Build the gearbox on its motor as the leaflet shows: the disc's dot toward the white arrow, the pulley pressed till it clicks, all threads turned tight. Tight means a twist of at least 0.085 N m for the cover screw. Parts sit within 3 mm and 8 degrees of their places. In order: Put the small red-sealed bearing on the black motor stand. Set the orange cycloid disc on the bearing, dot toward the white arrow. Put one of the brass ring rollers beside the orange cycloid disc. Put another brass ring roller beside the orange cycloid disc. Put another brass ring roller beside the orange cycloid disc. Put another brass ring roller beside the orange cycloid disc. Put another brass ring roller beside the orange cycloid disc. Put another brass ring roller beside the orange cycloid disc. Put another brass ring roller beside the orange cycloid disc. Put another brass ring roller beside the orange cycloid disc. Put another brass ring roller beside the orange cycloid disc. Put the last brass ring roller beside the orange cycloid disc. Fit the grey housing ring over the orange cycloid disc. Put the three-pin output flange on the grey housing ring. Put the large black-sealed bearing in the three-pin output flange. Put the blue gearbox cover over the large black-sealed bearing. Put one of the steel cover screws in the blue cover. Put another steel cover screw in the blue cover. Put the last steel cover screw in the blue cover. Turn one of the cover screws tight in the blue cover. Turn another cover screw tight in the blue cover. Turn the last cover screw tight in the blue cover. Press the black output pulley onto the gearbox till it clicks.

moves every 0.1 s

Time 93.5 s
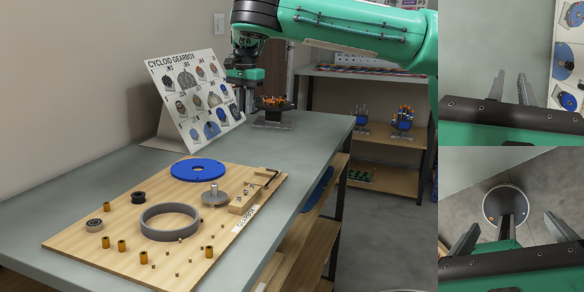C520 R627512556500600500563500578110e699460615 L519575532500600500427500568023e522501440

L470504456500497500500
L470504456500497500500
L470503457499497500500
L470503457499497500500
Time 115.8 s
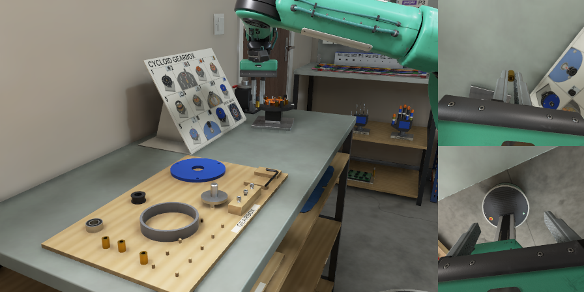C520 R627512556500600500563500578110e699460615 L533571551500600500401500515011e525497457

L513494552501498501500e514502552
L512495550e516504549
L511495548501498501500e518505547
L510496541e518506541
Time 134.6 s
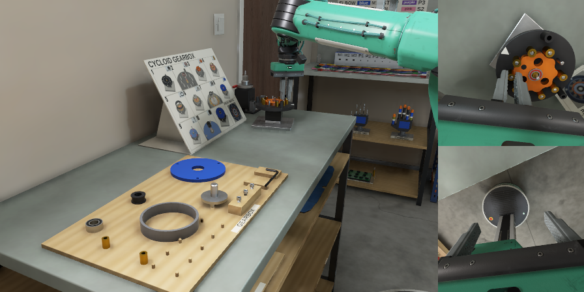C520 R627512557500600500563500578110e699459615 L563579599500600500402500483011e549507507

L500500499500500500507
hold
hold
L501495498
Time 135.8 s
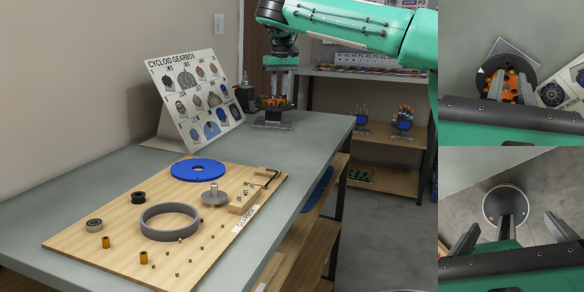C520 R627512556500600500563500578110e699459615 L552572580500600500401500487023e537500489

L475501451
L475501452500502500500
L475502452500503499500
L475502452499504499500
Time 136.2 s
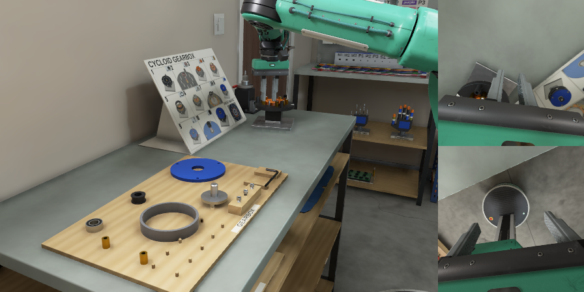C520 R627512557500600500563500578110e699460615 L541572560500600501400500491023e527498469

L475503451499505500500
L475503452500505500500e490501455
L475503452500504500500
L475502453499503500500
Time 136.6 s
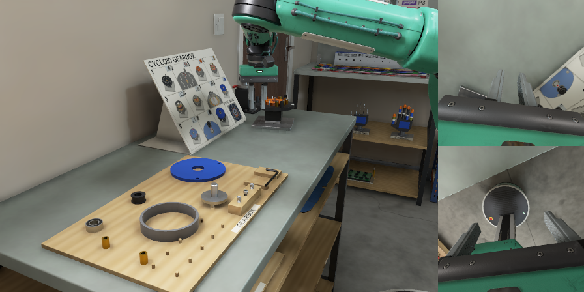C520 R627512556500600500563500578110e699460615 L530574539500600501400500497023e523499448

L475502453499503500500
L476503453500503500500
L476503453500503500500
L475503452499503500500e504504456
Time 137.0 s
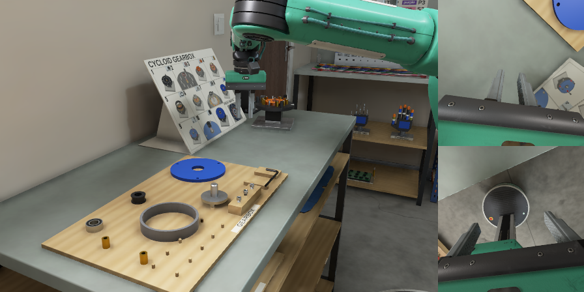C520 R627512556500600500563500578110e699460615 L519575519500600501400500502023e522502427

L475503452499503500500e506503458
L476502453500503500500
L476502453500503500500
L475503453500503500500
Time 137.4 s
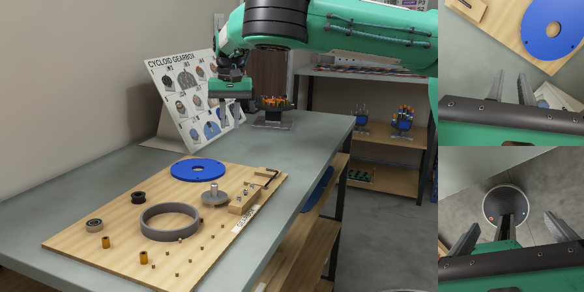C520 R627512556500600500563500578110e699460615 L508577498500600501400500507023e525505408

L475503454499503500500
L476503454499504500500e512507468
L476502453500504500500e513506470
L476502453500503500500
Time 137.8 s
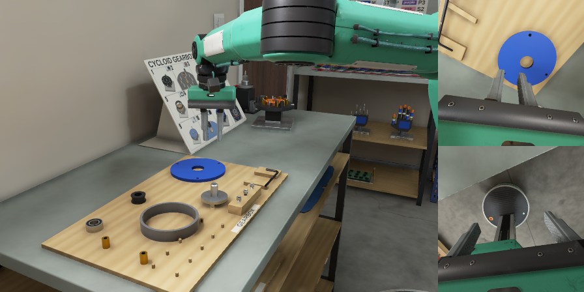C520 R627512556500600500563500578110e699460615 L496579478500600500401500512023e531508392

L476502453500503501500
L476503454499503501500
L476503453499503500500
L475502454500503500500
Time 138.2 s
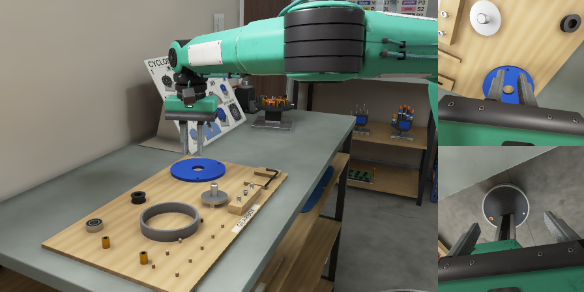C520 R627512556500600500563500578110e699460615 L485580458500600500401500517023e537513381

L476502453500503500500
L476502453499503500500e509503488
L476502453499503501500e508500490
L476502455500503501500
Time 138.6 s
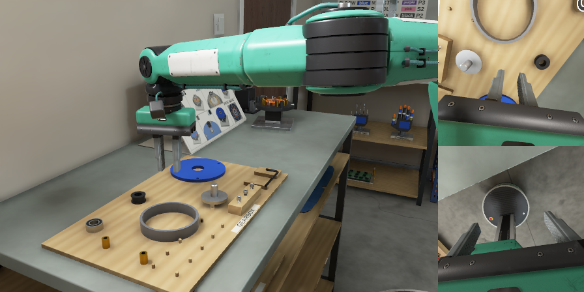C520 R627512556500600500563500578110e699460615 L474582437500600500402500521023e542515374

L476502454500503500500
L477502454499504500500
L477502456499505501500
L479502461500504501500
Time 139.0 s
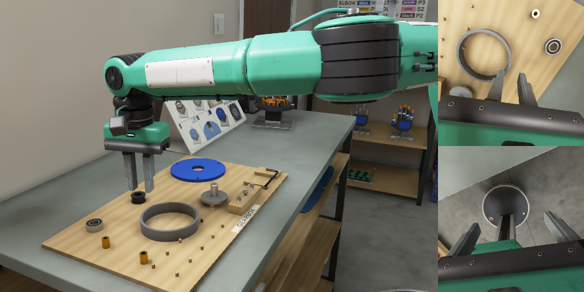C520 R627512556500600500563500578110e699460615 L463583417500600500404500527023e544517372

L483502467500503501500
L486503471499503501500
L487504473
L487507475
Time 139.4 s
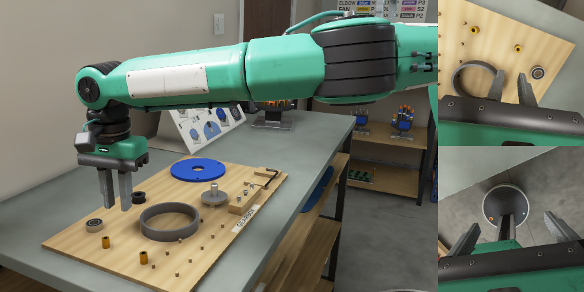C520 R627512556500600500563500578110e699460615 L456585404500600500405500531023e543517373

L489512478
L493514484
L497511491
L500507497
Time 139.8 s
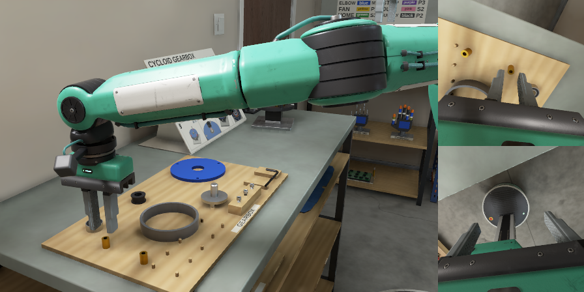C520 R627512556500600500563500578110e699460615 L452591397500600500405500531023e541518375

L501502500
hold
hold
hold
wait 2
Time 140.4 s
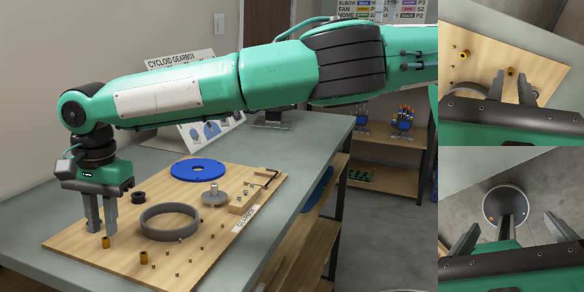C520 R627512556500600500563500578110e699460615 L452592397500600500405500531023e541518375

L502498502
L503498502
hold
hold
hold
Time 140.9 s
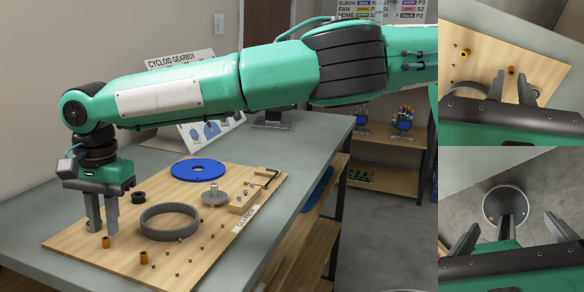C520 R627512556500600500563500578110e699460615 L452592397500600500405500531023e541518375

L501504500
L501509500
L501510500
L501508500
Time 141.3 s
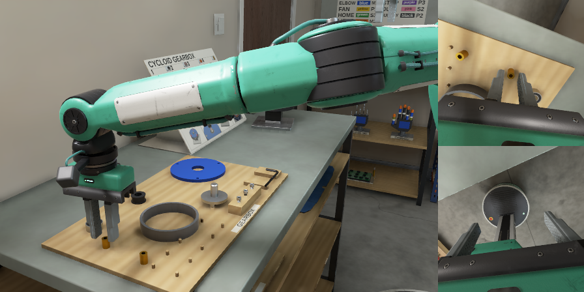C520 R627512556500600500563500578110e699460615 L452596397500600500405500531023e541519376

L502504500
hold
hold
L501498500500500500477
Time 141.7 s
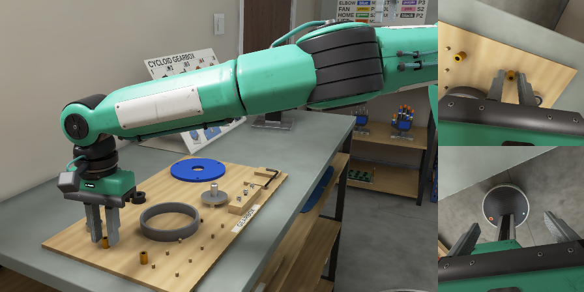C520 R627512556500600500563500578110e699460615 L452597397500600500405500531023e541519376

hold
hold
hold
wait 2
L502489501e499495502
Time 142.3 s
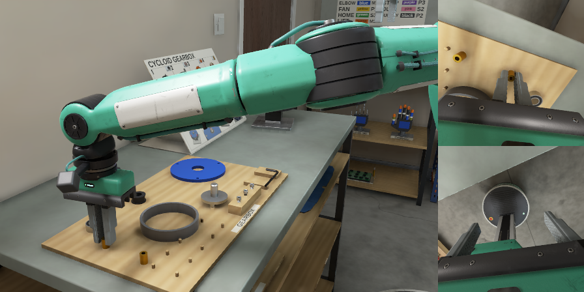C520 R627512556500600500563500578110e699460615 L452597397500600500405500531012e540519376

L502480501
L503476504
L506478509
L512481524
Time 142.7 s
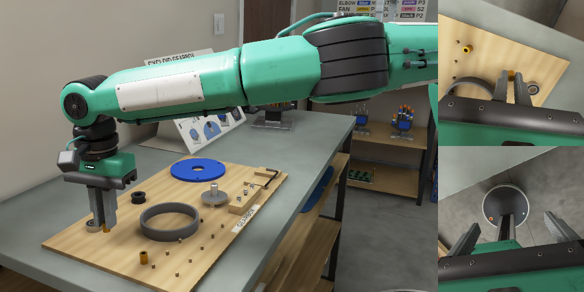C520 R627512556500600500563500578110e699460615 L453589399500600500405500531012e542517374

L518485537500502500500
L521489542500506500500
L522493541500509499500
L522494543501509499500
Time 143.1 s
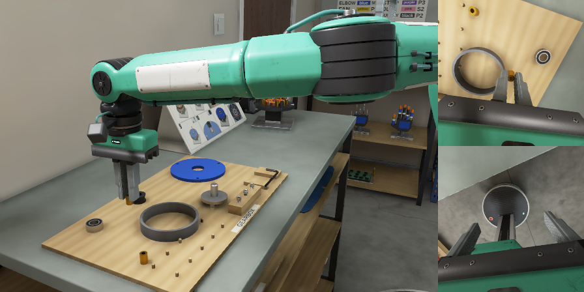C520 R627512556500600500563500578110e699460615 L461584415500600499408500538012e543517373

L523494547501508500500
L524495549500508500500e493492510
L525494549500507500500
L524493549501507500500
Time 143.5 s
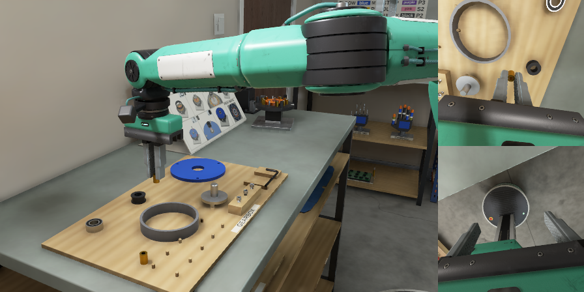C520 R627512556500600500563500578110e699460615 L471582436499600499413500549012e541514376

L524494547501507499500
L524494548501507499500
L525494548500507500500
L524494548500507500500e486489524
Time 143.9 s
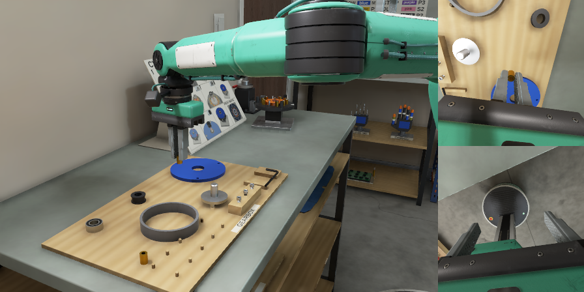C520 R627512556500600500563500578110e699460615 L481580457500600500418500558012e536512383

L524494548500507500500
L524493549500507500500
L524494547501507500500
L524494547501507500500
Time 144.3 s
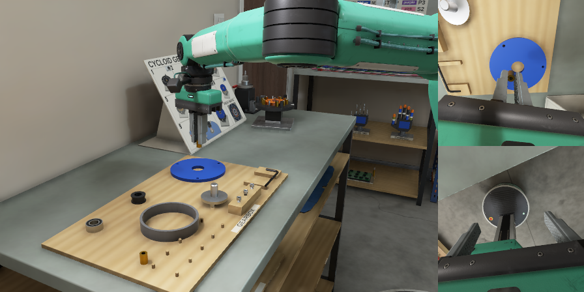C520 R627512556500600500563500578110e699460615 L491578478500600500425500566012e530508394

L524494548500507500500
L524494548500507500500e487490539
L524494549501507500500e489489539
L524494548501506500500e490491542
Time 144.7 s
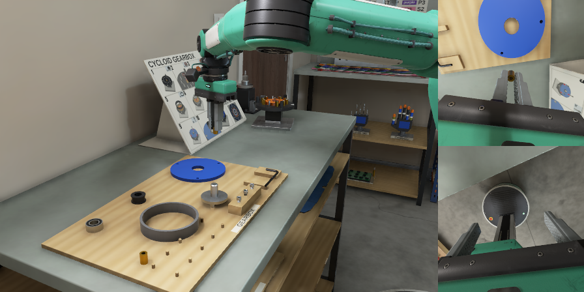C520 R627512556500600500563500578110e699460615 L501576499500600500433500574012e525504410

L524494547500506500500
L524494547500507500500
L524494547500507500500
L524494548501507500500
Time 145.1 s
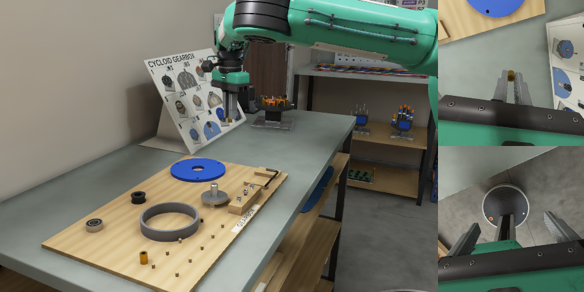C520 R627512556500600500563500578110e699460615 L511574520500600499440501580012e522502429

L524494548501507500500e500494547
L524494548500507500500
L524494547500507501500
L524495547501507500500
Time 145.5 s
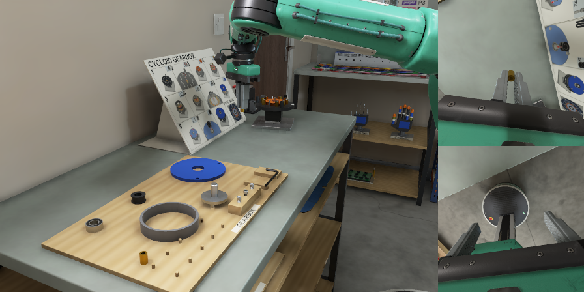C520 R627512556500600500563500578110e699460615 L521572541500600499449501586012e523500449

L524495547501508500500
L523495545501510500500
L522494544501511501500e513500545
L523494546500509501500e517500548
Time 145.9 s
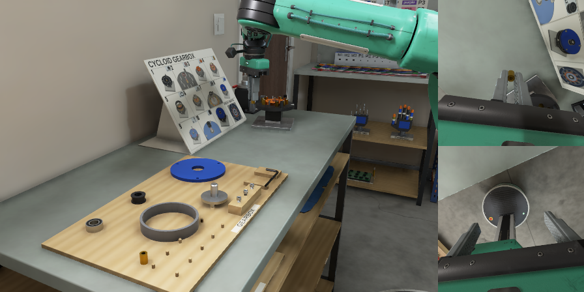C520 R627512556500600500563500578110e699460615 L531570561500600500462500592012e527500468

L523495547500506500500e520502549
L524496547501505500500
L523496546501505500500
L523496546501505501500
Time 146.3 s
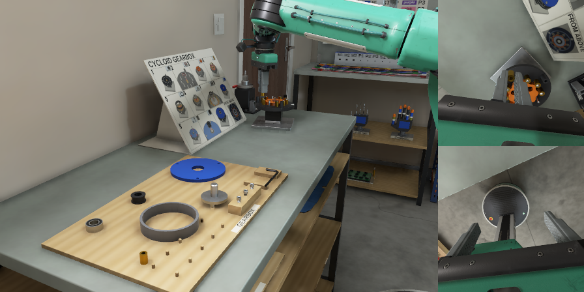C520 R627512557500600500563500578110e699460615 L541569582500600499470501595012e536502489

L523497545501505501500
L521499540501506500500
L517501534500506500500
L513504527501504501500
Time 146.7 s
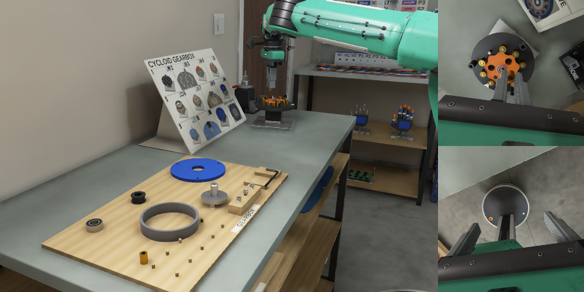C520 R627512557500600500563500578110e699460615 L550568600500600499478501598012e549506507

L510508520
L505509510
L502507502500500500500
L500503498
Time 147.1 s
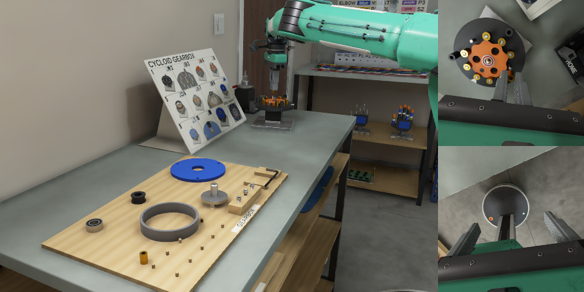C520 R627512557500600500563500578110e699460615 L553572606500600500479500598012e555509513

hold
hold
hold
hold
L500499498
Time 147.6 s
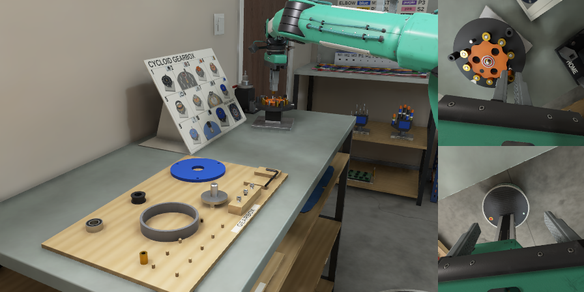C520 R627512557500600500563500578110e699460615 L553573606500600500479500598012e555509513

L499499496
hold
hold
hold
hold
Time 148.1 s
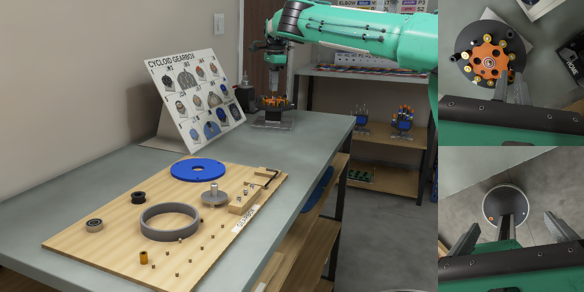C520 R627512557500600500563500578110e699460615 L552573605500600500479500598012e554509512

L500501498
L499503498
L499505498
L500505498
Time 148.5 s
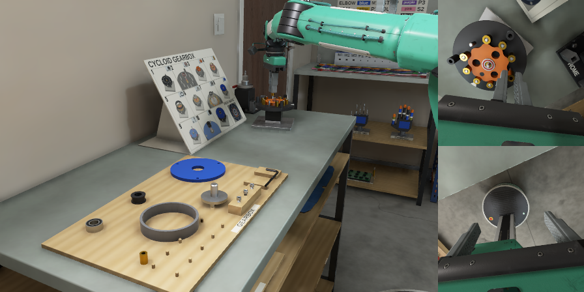C520 R627512557500600500563500578110e699460615 L552575605500600500479500598012e554510512

L501504499
L501504499
L501504499
L500504498
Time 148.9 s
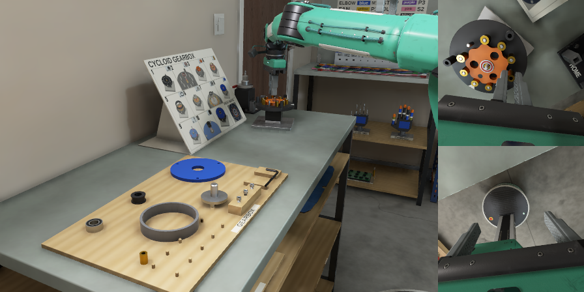C520 R627512557500600500563500578110e699460615 L552577606500600500479500598012e554511512

L500504498
L500505498
L501505498
L501504498
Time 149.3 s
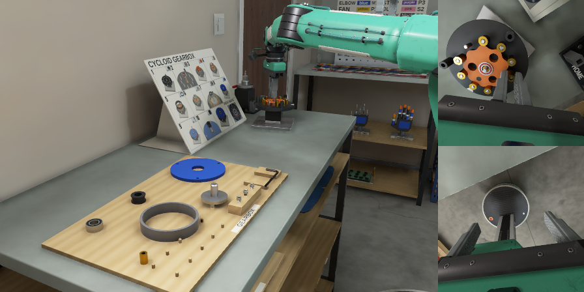C520 R627512557500600500563500578110e699460615 L552579605500600500479500598012e554513512

L500502498
hold
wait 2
L500500498500500500510
L500500498500500500507
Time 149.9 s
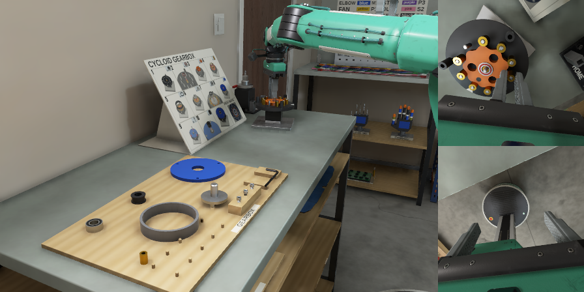C520 R627512557500600500563500578110e699460615 L552580605500600500479500598022e554513512

hold
hold
L500495499
L500486499
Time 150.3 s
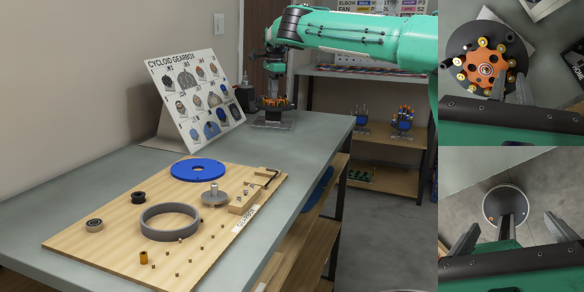C520 R627512557500600500563500578110e699460615 L552579605500600500479500598019e554513512

L500480495
L497483486
L492488475500499500504
L486492462500496500500e471487466
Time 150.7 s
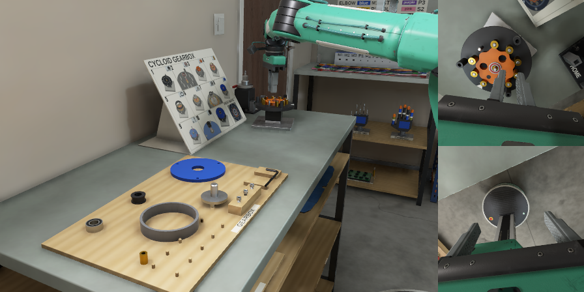C520 R627512557500600500563500578110e699460615 L550573600500600500479500598022e549508507

L482495452500494500500e467486458
L481498447500494499500e467489454
L482500447500495499500
L482500448500496500500
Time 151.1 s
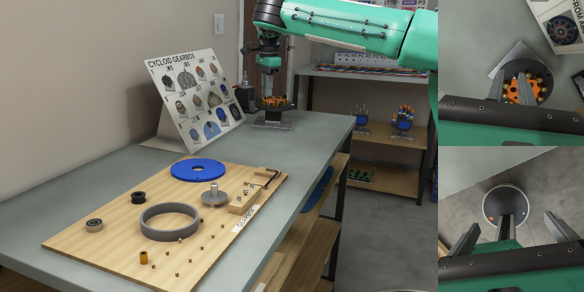C520 R627512556500600500563500578110e699459615 L542572579500600501471499596023e535502487

L482501447499495500500
L481502447499494499500
L481502448500493499500
L481503447500491500500
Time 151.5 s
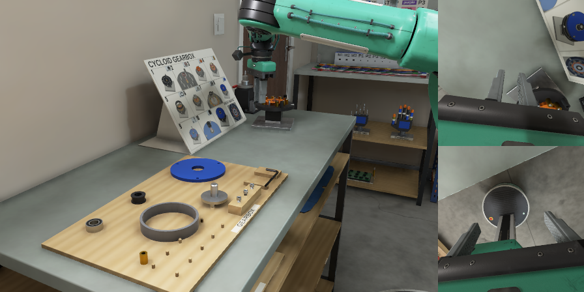C520 R627512557500600500563500578110e699460615 L534573557500600501463499593023e526501465

L482503447499491500500e490497453
L482503448499493499500e493498454
L481502448499493499500
L482503448499494500500
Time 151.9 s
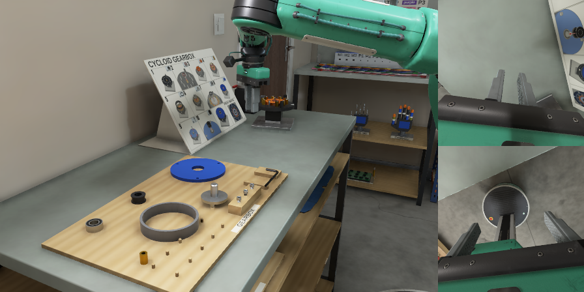C520 R627512556500600500563500578110e699460615 L526574535500600500452500588023e522500443

L482503447500494500500
L482503447500494500500
L482503448499494500500e505503452
L482503449499494500500
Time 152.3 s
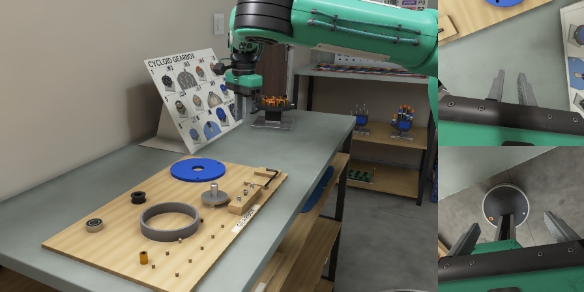C520 R627512556500600500563500578110e699460615 L518576512500600500445500583023e523502420

L482503449500494500500
L482503449500494500500
L482503449499494500500
L482503449499494500500e515508460
